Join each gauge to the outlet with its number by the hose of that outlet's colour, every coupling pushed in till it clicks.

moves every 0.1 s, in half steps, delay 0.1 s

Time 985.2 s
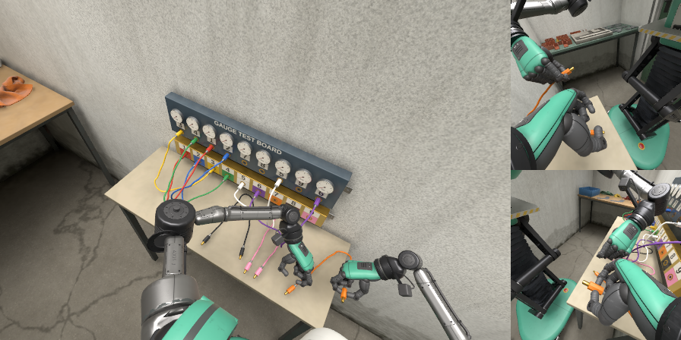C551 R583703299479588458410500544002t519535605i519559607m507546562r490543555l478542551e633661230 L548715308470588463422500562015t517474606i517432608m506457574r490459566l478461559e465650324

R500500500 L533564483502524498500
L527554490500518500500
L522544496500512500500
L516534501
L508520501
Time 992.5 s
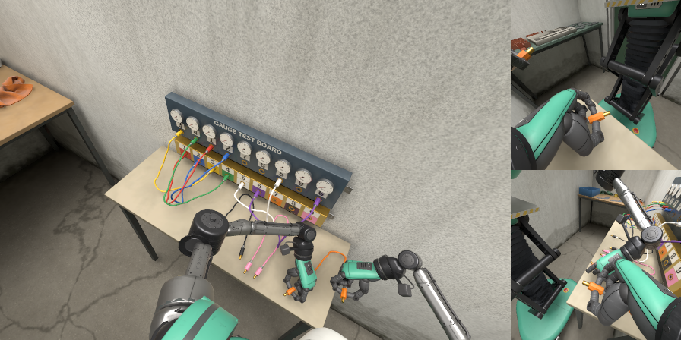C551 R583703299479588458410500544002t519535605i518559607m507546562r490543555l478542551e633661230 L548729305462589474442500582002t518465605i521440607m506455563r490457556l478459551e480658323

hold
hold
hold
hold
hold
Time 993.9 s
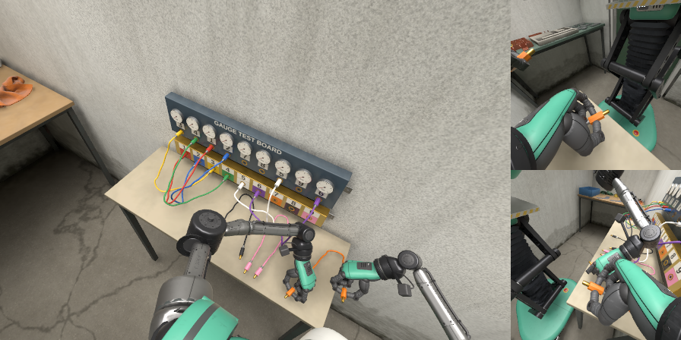C551 R583703299479588458410500544002t519535605i518559607m507546562r490543555l478542551e633661230 L548729305462588473442500581003t519465605i518440607m506455563r490457556l478459551e479658323

hold
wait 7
Rt502522487i505479485 Lt501490496
Rt502523486i505478484 Lt501491496i502510494
R500498500500506498500 L500488500502498500500
R500496500498514494500 L498470502504492502500i502509495
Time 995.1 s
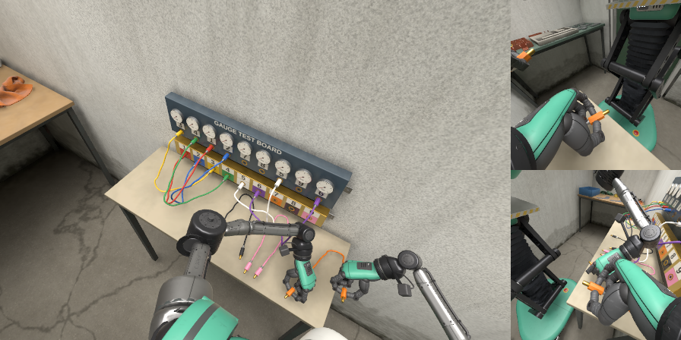C551 R583703299479588458410500544002t519535606i518559607m507546562r490543555l478542551e633661230 L548729305462588473442500581003t519465605i518440607m506455563r490457556l478459551e479657323

R498492500495524490500 L497450506506484505500t502491497
R498488500493534487500 L495434508509472509500
R496482500491544485500 L491426515511460515500e453450512
R496478500488554481500 L488424521514450521500t501490495i502510494
R494474500484560481500 L484428523514444525500t501487493i502512492
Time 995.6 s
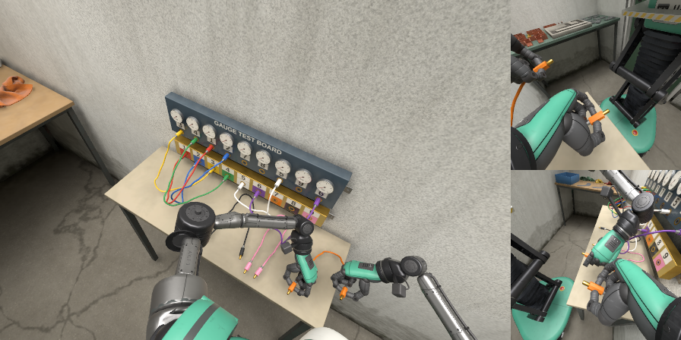C551 R583699299476588459431514571002t519535606i518559607m507546562r490543555l478542551e638658224 L546712308460587470422486561003t519466606i519440607m506455563r490457556l478459551e469647326

R494472502482562481500e519468482 L482434526512438527500t502485492i503515491
R494472502479564484500e515468491 L480440528510436529500t502483491i503516490
R494472502477564486500e512472497 L480444530507436532500t502481489i504518488
R492472501475564490500e508478501 L480448528501436534500t502485492i503515491m500500499l500499500
R494470500475564492500 L480448528497436534500t502489496i502511494m500499498r500499499l500499499
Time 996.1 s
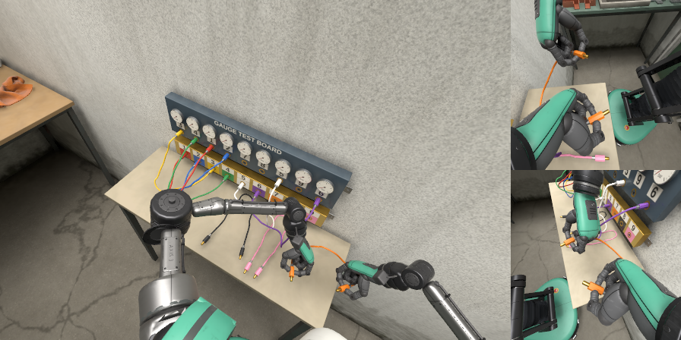C551 R581693300466584459476534591002t519535606i518559607m507546562r490543555l478542551e641651222 L542698314459580457409462516002t518465605i519441606m506455563r490457556l478458551e458637325

R494470502473564494500 L478448528495436533500t502493497i501509495
R492470503472564498500 L478448528491436531500m501500500
R490472501472564502500 L480450528486438529500m500501501l501500500e481474494
R492472501474564504500 L480452528482438528500e483474493
R494472500474564506500 L482456526482442526500
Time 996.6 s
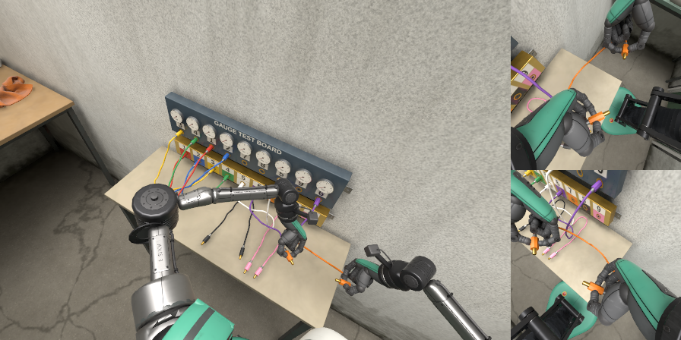C551 R578685300444576466526555579002t519535606i518559607m507546562r490543555l478542551e641647224 L537685320470565430427437473003t518466605i518441607m506455562r490456555l478458550e452630323

R494472502475564510500 L484460521482448522500
R492472501477562512500 L485466517483456515500
R492474501479560514500 L487472515485462511500
R494476500483556513500e505492494 L491480511487470509500
R494480500485550515500e505492492 L495486506491476507500
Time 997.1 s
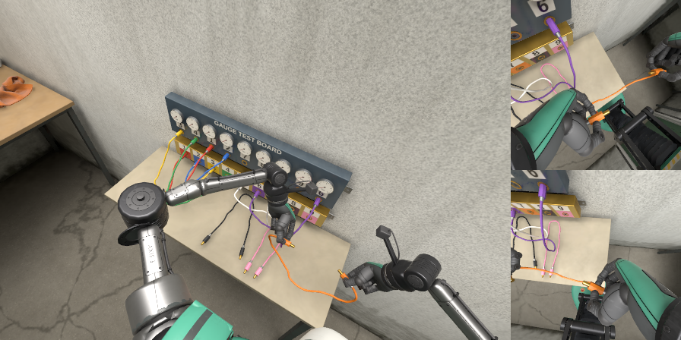C551 R576678302424564488554572544002t519536606i518559607m507546562r490543555l478542551e642646224 L534675324494550414453422458003t518466605i518441607m506455562r490456555l478457550e447628321

R496482500489544513500 L496492502492486505500
R496484500491536513500 L498494502496494502500
R496490500493530511500
R498494500495522508500
R500496500496514504500
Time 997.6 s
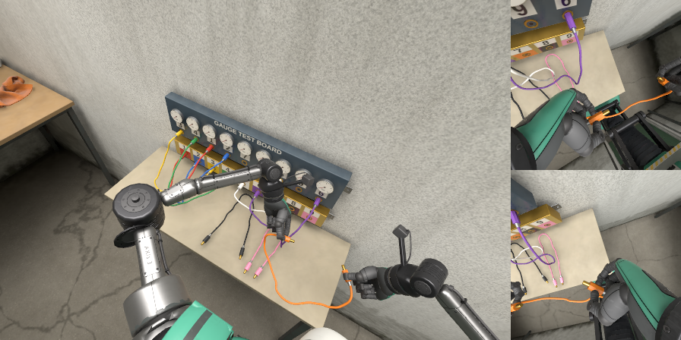C551 R574674303417555511556581518002t519536606i518559607m507546562r490543555l478542551e643645221 L534674325500546411459419458003t519466605i518441607m506455562r490456555l478457550e446628321

R500498500498506502500
hold
hold
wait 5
B500503500
B500510500
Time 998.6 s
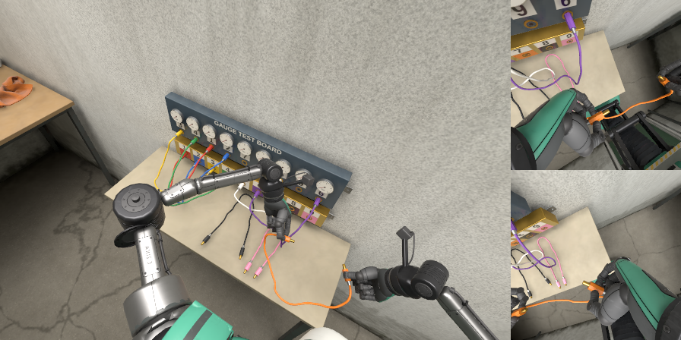C551 R574674303417553514555582515002t519536606i518559607m507546562r490543555l478542551e643645221 L534674325500546411459419458003t519466605i518441607m506455562r490456555l478457550e446628321

L498500500 B500520500
B500531500
B500540500
B500548500
B499553500
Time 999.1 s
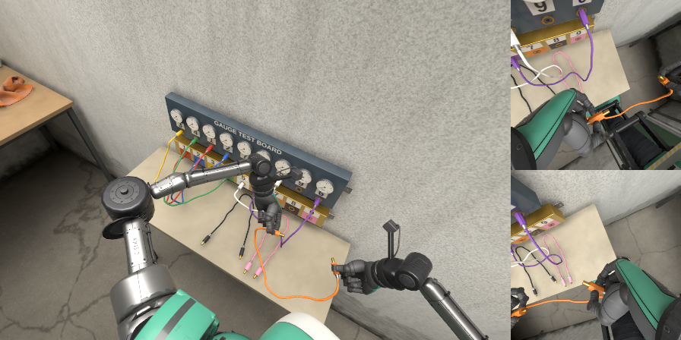C551 R562674310417553514555582515002t519536606i518559607m507546562r490543555l478542551e628645230 L522674332500546411459419458003t519466605i518441607m506455562r490456555l478457550e432628329

B499556500
B499556500
B500555500
B500553500
B500549500
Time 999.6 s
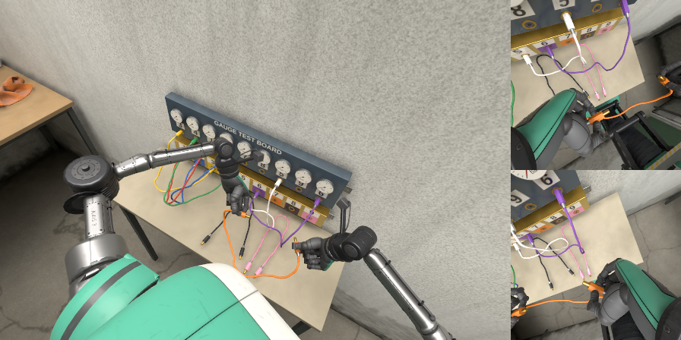C551 R537674324417554514555582515002t519536605i518559607m507546562r490543555l478542551e604645244 L497674346500546411459419458003t519466605i518441607m506455562r490456555l478457550e407628343

B500542500
B500533500
B500523500
Rt501522486 B500512500
Lt500492497r500500501l500501501
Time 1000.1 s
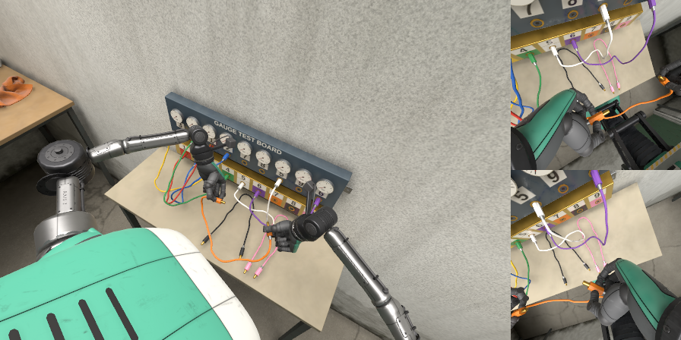C551 R521674334417554514556582515002t519536605i518559607m507546562r490543555l478542551e590645251 L480674355500546411459419458003t519466605i518441607m506455562r490456555l478457550e393628351

hold
hold
hold
hold
R498498500
